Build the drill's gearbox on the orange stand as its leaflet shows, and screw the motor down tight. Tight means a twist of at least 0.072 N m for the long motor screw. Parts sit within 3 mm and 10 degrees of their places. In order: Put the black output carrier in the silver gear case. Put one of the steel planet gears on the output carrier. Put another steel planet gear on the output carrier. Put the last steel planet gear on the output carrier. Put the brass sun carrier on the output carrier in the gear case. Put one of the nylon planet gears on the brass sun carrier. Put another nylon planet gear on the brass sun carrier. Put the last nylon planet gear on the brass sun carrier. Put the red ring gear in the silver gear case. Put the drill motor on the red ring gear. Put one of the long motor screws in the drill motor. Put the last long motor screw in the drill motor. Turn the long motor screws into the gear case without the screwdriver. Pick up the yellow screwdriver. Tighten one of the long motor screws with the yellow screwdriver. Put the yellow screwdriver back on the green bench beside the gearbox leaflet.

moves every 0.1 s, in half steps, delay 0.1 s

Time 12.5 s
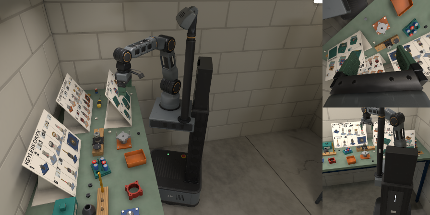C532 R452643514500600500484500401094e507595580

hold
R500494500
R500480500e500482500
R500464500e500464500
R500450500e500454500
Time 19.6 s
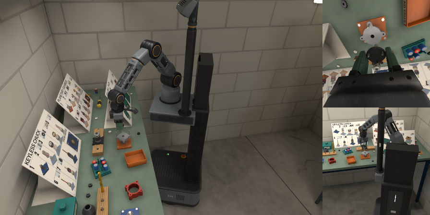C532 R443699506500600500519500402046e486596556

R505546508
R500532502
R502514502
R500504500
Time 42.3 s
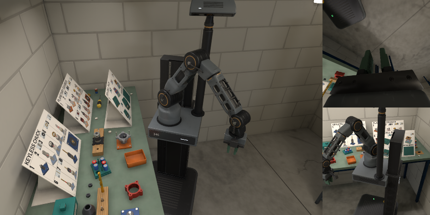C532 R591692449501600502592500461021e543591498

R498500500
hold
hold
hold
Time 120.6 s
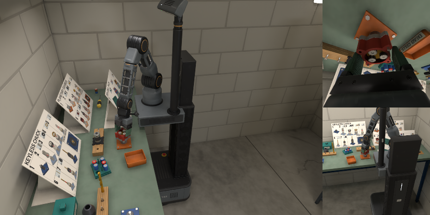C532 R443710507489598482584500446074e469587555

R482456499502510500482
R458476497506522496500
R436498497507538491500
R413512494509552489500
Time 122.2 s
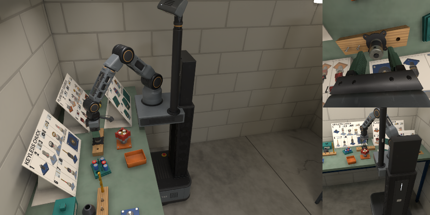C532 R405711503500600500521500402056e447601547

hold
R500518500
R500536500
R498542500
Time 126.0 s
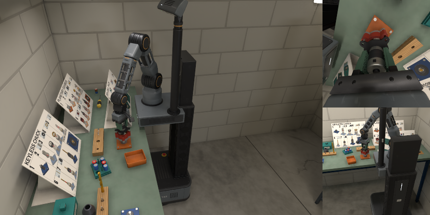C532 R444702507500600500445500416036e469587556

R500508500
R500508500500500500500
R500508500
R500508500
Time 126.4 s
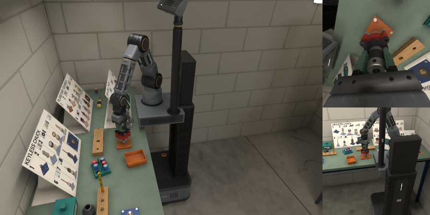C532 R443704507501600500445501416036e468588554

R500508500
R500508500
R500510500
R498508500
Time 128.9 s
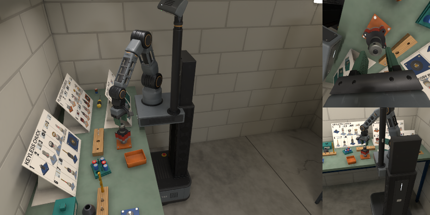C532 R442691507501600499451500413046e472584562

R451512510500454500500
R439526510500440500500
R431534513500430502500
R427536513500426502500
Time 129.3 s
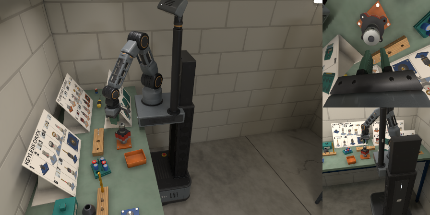C532 R430696510501600500488500401022e465586559

R427534513500426502500
R427534511500426500500
R427536511500428500500
R429536513500430502500
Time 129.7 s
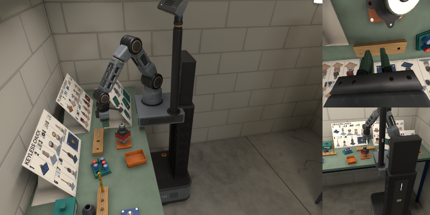C532 R416702512501600500534500406022e458590556

R433534513498434502500
R445530510498446502500
R454526507500456500500
R470520504500470500500
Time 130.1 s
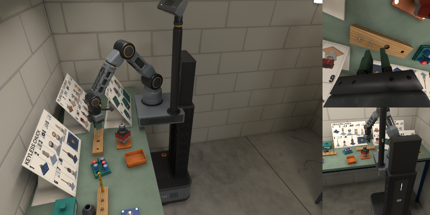C532 R403709514500600500571500429022e448597553

R480514503500480500500
R490506501
hold
R500500500500500502500
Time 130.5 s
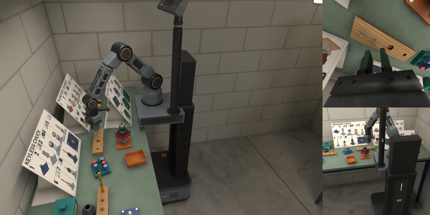C532 R400712514501600500579499439022e444600552

hold
hold
hold
R500518500
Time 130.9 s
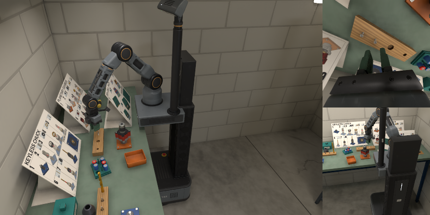C532 R400712514500600500579500439022e444599552

R500536500
R498542498
R500538500
R500528500
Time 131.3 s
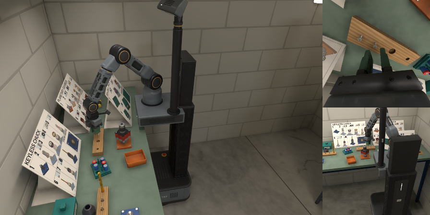C532 R400719514500600500579500439022e441603549

R500520500500500500478
R500510500
hold
hold
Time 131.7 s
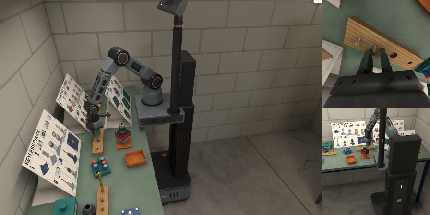C532 R400722514500600500579500439022e440605548

hold
hold
hold
hold
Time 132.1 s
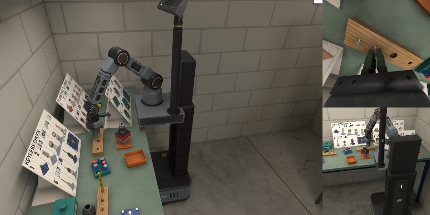C532 R400722514500600500579500439008e440605548

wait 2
R500478500
R502454500
R508432495
R519422491
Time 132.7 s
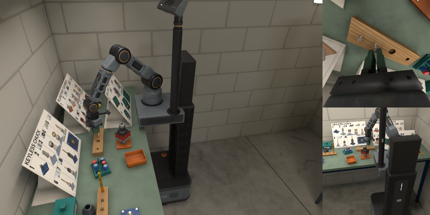C532 R400716514500600500579500439008e442602550

R544414477
R570412465
R589420453
R599436451
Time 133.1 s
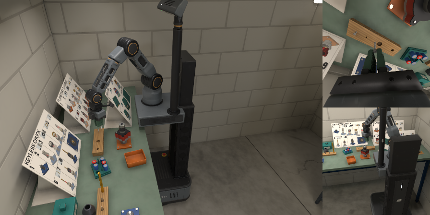C532 R410698509499600500579500439008e453593554

R604450446498500500500
R604458446
R595468457
R580478468
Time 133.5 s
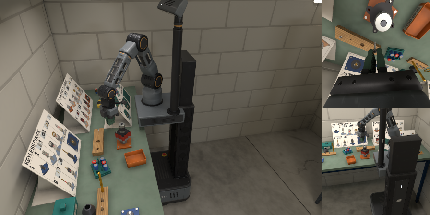C532 R432688498499600499579501439008e466587557

R561496482500500498500
R544518493502500496500
R522542498
R508554499
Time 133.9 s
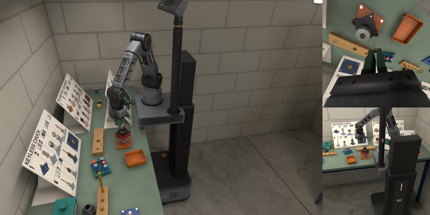C532 R443688495500600500579500439008e471586557

R500548500
R500534500
R500516502
hold
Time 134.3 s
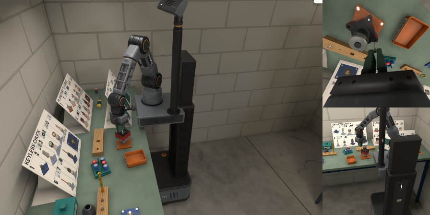C532 R444697495501600500579500439008e469589552

hold
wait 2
R498502498
R498506498
R498510498500500502500
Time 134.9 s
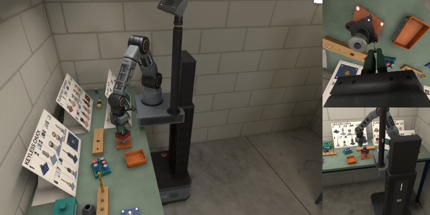C532 R443698495501600500579500439008e469589551

R498512500
R500512500
R500510500
R500510500
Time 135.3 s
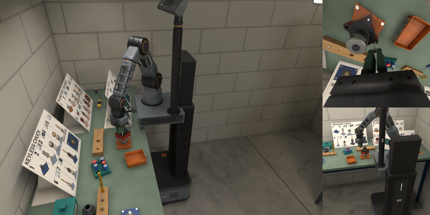C532 R443700495500600500579500439008e468590550

R500512500
R500512500
R500510500
R500510500
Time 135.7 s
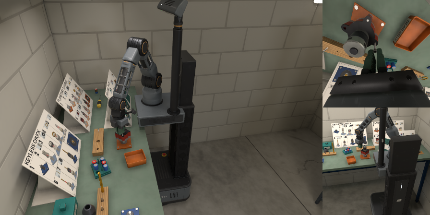C532 R443702495500600500579500439008e468591549

R500510500
R500512500
R500512500
R500510500
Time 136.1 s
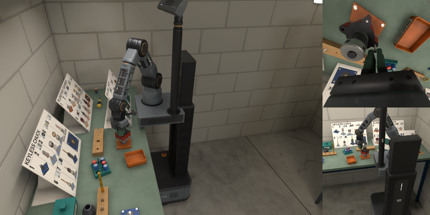C532 R443705495500600500579500439008e467592547

R500510500
R500512500
R498512500
R498510500
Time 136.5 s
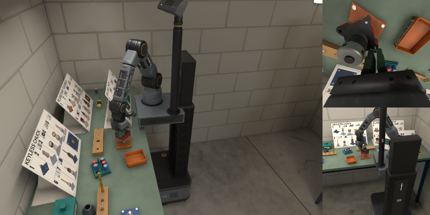C532 R443708495500600500579500439008e466593545

R500510500
R500508500
hold
hold
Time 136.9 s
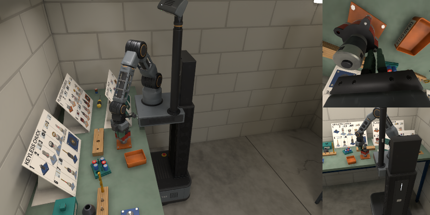C532 R443709495500600500579500439008e466593545

R498502500500500500514
R498502500500500500506
hold
hold
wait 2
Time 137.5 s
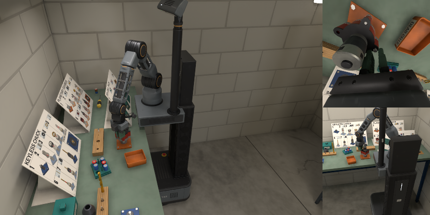C532 R443709495500600500579500439014e466594544

hold
hold
R500476500
R502452500
R502436500
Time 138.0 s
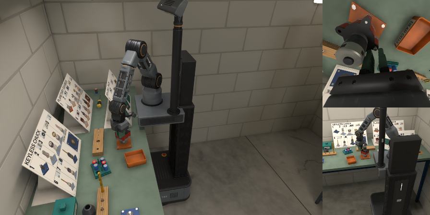C532 R443706495500600500579500439014e466593545

R500434502
R492436503500504500500
R480444507500510500508
R453472515500524500500
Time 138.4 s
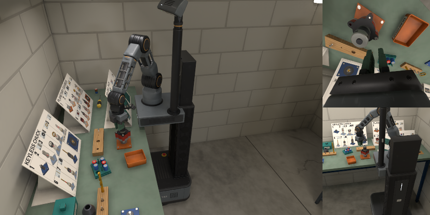C532 R442693495500600500578500437014e470588553

R426500525500538500500
R409528547502550500500
R402542565500556500500
R401548577500560500500
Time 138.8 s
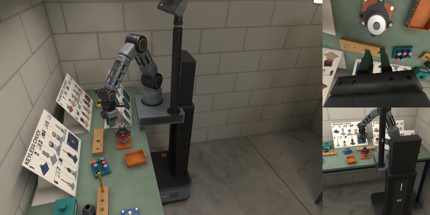C532 R427694502500600500557500418022e465588555

R403550579500560500500
R407550575500558502500
R415548570500552502500
R428542559502544502500
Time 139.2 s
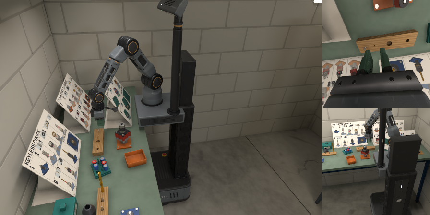C532 R407704518500600500518500402022e453592557

R443536546502534502500
R462528531500524502500
R475518520500514500500
R489508511500506500500
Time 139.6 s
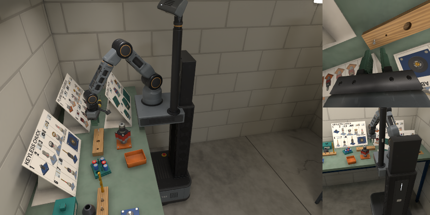C532 R396711527500600500495500400022e443597558

hold
hold
hold
hold
R500520498
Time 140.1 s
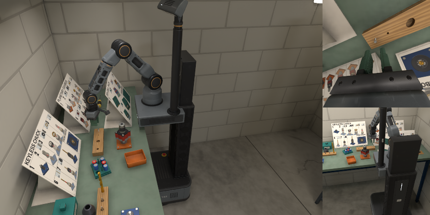C532 R396711527500600500495500400022e443597558

R498538498
R498544500
R498538500
R500530500
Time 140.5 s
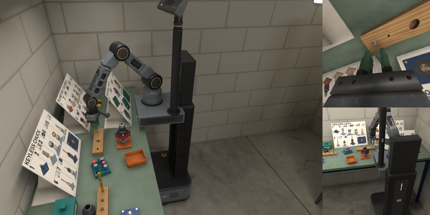C532 R396718527500600500495500400022e440601556

R500522500500500500478
R500510500
hold
hold
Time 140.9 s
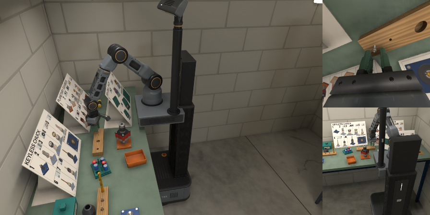C532 R396722527500600500495500400022e437603555

hold
hold
hold
hold
R500478500
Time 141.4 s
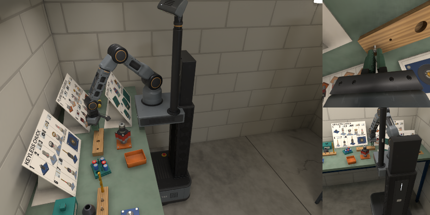C532 R396722527500600500495500400008e437603555

R502456500500502500500
R508436497
R520426495500504500500
R543416487500510498500
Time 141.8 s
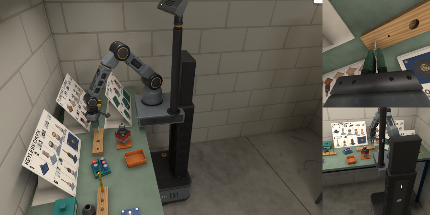C532 R396714527500600500494500400008e441599557

R569412481500518498500
R591422477500524498500
R605434478500528498500
R609450480500530498500
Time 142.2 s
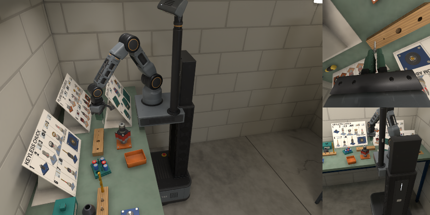C532 R412695523500600500480500402008e461586564

R603460483500528500500
R591468483500526500500
R575476487500520500500
R553498490502514498500
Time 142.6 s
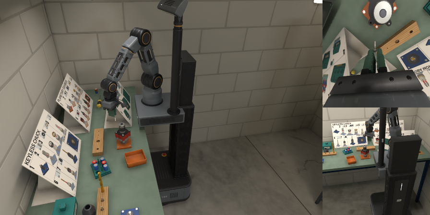C532 R430688520499600500463499407008e471582569

R534520494502510498500
R516544497
R506552498
R500546500
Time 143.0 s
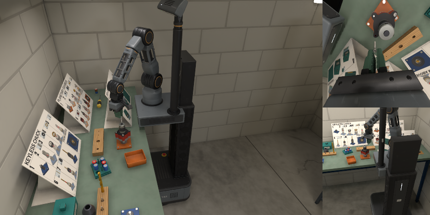C532 R438691518500600501456501410008e473582569

R500532500
R500516502
hold
hold
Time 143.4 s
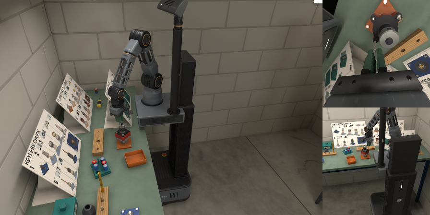C532 R438698518500600501456501410008e470584564

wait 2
R498502500
R496506498498500500500
R496510498
R498512500
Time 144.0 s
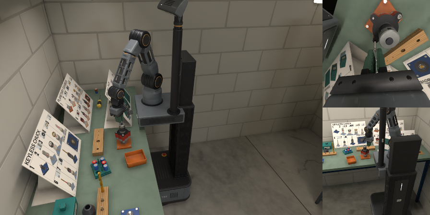C532 R438699518500600500456500410008e469584563

R500512502
R500512500
R500510500
R500510498
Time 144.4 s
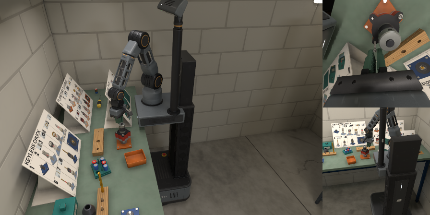C532 R438701518500600500456500410008e468585562

R500512500
R500512500
R500512500
R500512500
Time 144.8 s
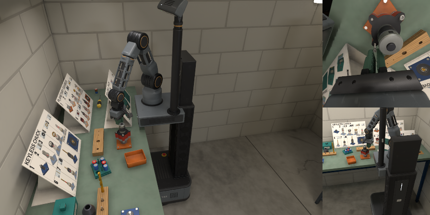C532 R438703518500600500456500410008e467586560

R500512500
R500512500
R500510500
R500510500
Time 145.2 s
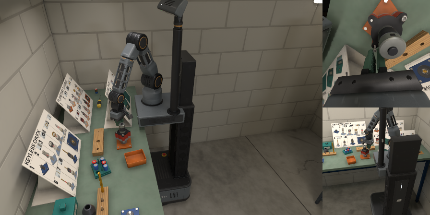C532 R438706518500600500456500410008e465587558

R500512500
R500512500
R500510500
hold
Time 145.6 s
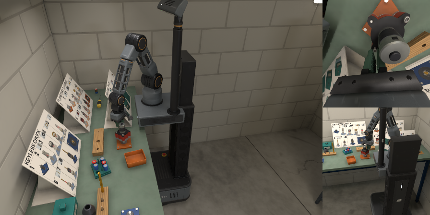C532 R438708518500600500457500410008e465587557

R500500500
R500500498
hold
hold
hold
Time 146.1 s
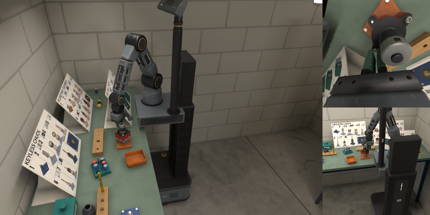C532 R438709518500600500457500410008e464588557

hold
R498500498500500500515
R498500496500500500506
hold
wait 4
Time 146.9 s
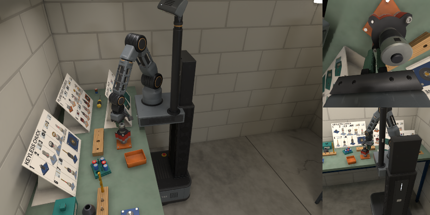C532 R438709518500600500457500410008e464588557

hold
hold
hold
R500478502
